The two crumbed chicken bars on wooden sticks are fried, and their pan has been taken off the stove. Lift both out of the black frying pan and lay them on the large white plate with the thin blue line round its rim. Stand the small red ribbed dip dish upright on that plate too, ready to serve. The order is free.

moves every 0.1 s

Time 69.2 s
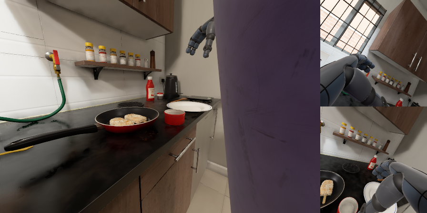C513 R532478350463591520478470593083t517489604i526592607m507592607e603502323 L460445267532514594587535466083t517511604i526408607m507408607e410492199

R500498498 L500499498
Rt500498499i500502499m500502499
Rt500492497i500508496m500508496
Rt499486492i500515491m500513492
Rt499484489i500515489m500514490
Rt499487489i500514489m500513490
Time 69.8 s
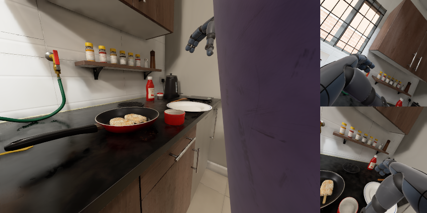C513 R532478350463591520478470593083t516474596i526606598m507606598e603502323 L460445267532514594587535465083t517511604i526408607m507408607e410492199

Rm500509493
hold
Rt501498498
R501499499t501500500i500499501m500499501
R500502503500502501500t501503503i500495504m500495504
R497507509498506501500
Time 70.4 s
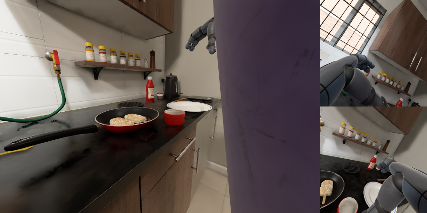C513 R532478350463591521478470593083t516470591i526612593m507612593e603502323 L460445267532514594587535465083t517511604i526408607m507408607e410492199

R494515514497511502500t500504503i500495504m500495504
R492522519496514503500t500503502i500496503m500496503
R490527520495516504500t500502502
R488530518495517504500t500500501i500499500m500499500
R488533514496517504500t500503501i500495502m500497501
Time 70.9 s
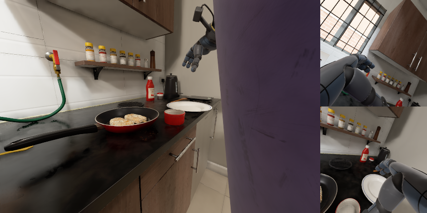C513 R527491361464590522506478597083t517474595i526605598m507605598e603501323 L460445267532514594587535465083t517511604i526408607m507408607e410492199

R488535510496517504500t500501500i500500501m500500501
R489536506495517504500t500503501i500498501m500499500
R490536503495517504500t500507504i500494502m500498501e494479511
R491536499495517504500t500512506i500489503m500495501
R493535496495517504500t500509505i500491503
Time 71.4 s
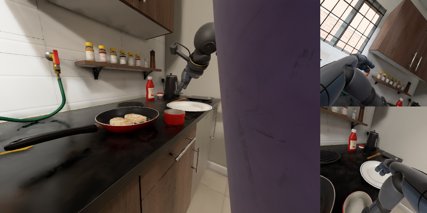C513 R520512365465590525538489592083t517481599i526600600m507600600e601493328 L460445267532514594587535465083t517511604i526408607m507408607e410492199

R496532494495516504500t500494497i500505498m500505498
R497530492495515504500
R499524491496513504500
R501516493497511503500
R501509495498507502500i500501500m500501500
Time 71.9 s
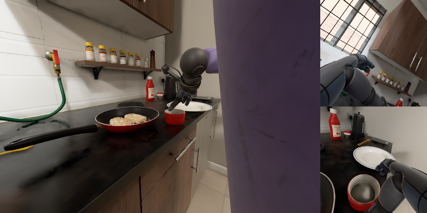C513 R519527362466590527561499579083t517476596i526605598m507605598e594479334 L460444267532514594587535465083t517511604i526408607m507408607e410492199

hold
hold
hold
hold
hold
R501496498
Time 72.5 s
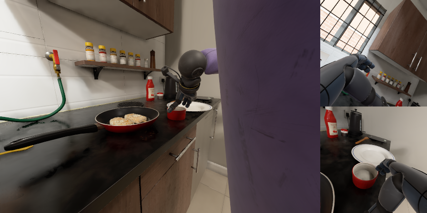C513 R519528361466590527563500578083t517475596i526605598m507605598e593477335 L460444267532514594587535465083t517511604i526408607m507408607e410492199

hold
R501497498
hold
hold
R501498504500504500500
R501498511501510500500
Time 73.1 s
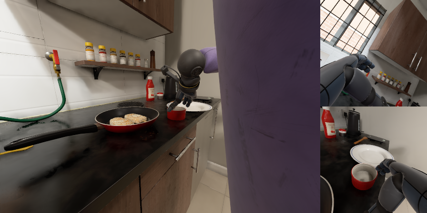C513 R519527363467590529566500575083t517475596i526605598m507605598e592476335 L460444267532514594587535465083t517511604i526408607m507408607e410492199

R501497516501514500500
R502497519501517500500
R502498521501519501500
R501499520500518501500
R500503515500516501500
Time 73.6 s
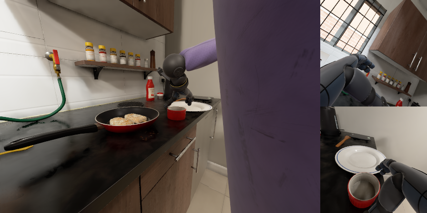C513 R520527374477590538586500550083t517475596i526605598m507605598e580463339 L460445267532514594587535465083t517511604i526408607m507408607e410492199

R499507510501513500500e480502507
R498509506501509500500e487516507
R499510504500505500500e493520505 Le499502500
R499510505500503500500e494515504 Le500501498
R498510504e492510503 L501498498
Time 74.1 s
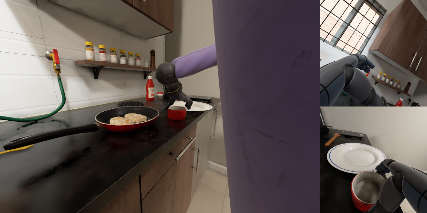C513 R519533378483589541592500538083t517475596i526605598m507605598e574469342 L461444267532514594587535465083t517511604i526408607m507408607e411491199

R498507502
hold
hold
hold
R501498499500499500500t500507505i500488508m500488508
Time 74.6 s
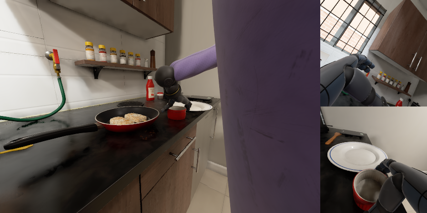C513 R519534379483589541592500539083t517476596i526605598m507605598e573470342 L461444267532514594587535465083t517511604i526408607m507408607e410491199

Rt500512508
Ri500487507m500487507
Ri500503498m500486503
R500498498500499500500t500508503i500506496m500493501
Re498496500
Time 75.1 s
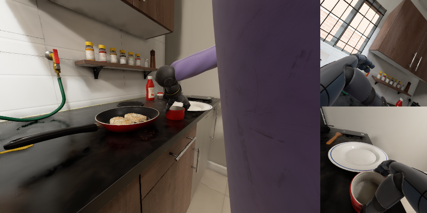C513 R519534379482589541592500540083t517488604i526594605m507594605e573470342 L460444267532514594587535465083t517511604i526408607m507408607e411491199

Rt500501501i500505498m500496501
Rt500509502i500492502m500496501
R500498499t501519504i500483503m500492502
R500498499500499500500t501528504i500478503m500489503
Ri500478502
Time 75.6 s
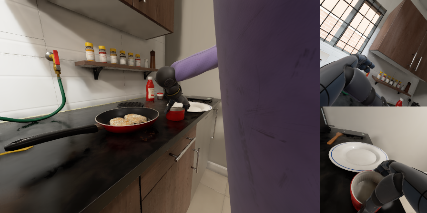C513 R519535379481589541591500541083t517492604i526593605m507593605e573470342 L460445267532514594587535465083t517511604i526408607m507408607e411492199

Rt501528504i500476503m500487503
hold
Ri500475502
R500497499
R500489499
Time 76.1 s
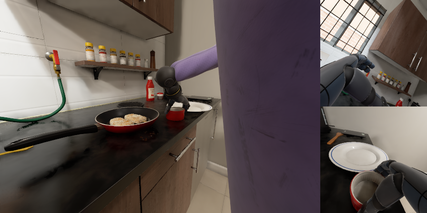C513 R519535379482590541591500541083t515493605i526593606m507593606e573470342 L460445267532514594587535465083t517511604i526408607m507408607e411492199

R500478499
R501467502501499500500
R504462509501498500500
R512472525500496500500
R519485542500495500500
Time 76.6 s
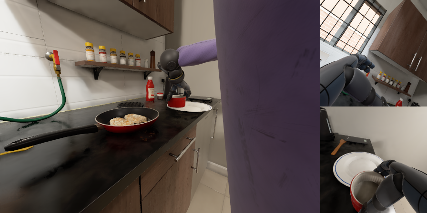C513 R522521387480590540589500545083t515493605i526592606m507592606e580468340 L461445267532514594587535465083t517511604i526408607m507408607e411492199

R522494550500495500500t504526503
R523497551501495500500
R523499550501495500500
R522500550501494500500
R521505548501494499500
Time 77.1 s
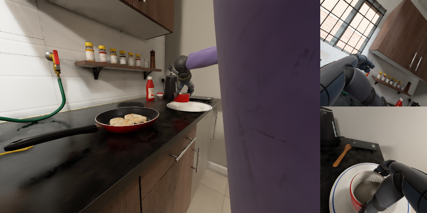C513 R534521415476590537584501554083t516493605i526592606m507592606e583471339 L460445267532514594587535465083t517511604i526408607m507408607e410492199

R519510542501495499500
R512515527501496500500
R505518511
R501511502501499500500
R500502499
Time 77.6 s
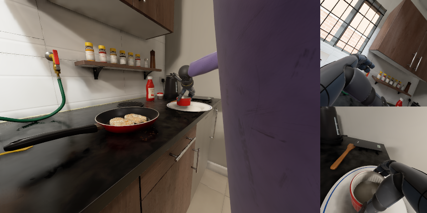C513 R538529426474590536582500558083t516493605i526592606m507592606e579471340 L460445267532514594587535465083t517511604i526408607m507408607e410492198

Rt504526503m499487502
hold
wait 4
R500497498
hold
hold
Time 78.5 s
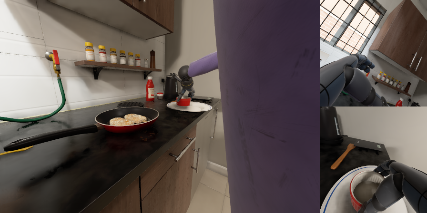C513 R538529426475590537582500558083t517493605i526592606m507592606e578471341 L460445267532514594587535465083t517511604i526408607m507408607e410492199

R502504498
R505510497
R506510497
R505506498
R503502498e497498501
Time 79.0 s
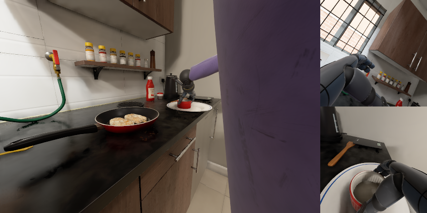C513 R540534426474589537582500558083t517493605i526592606m507592606e579472341 L460445267532514594587535465083t517511604i526408607m507408607e410492199

Re496497501
R501500498500500500500
hold
R500498499
hold
hold
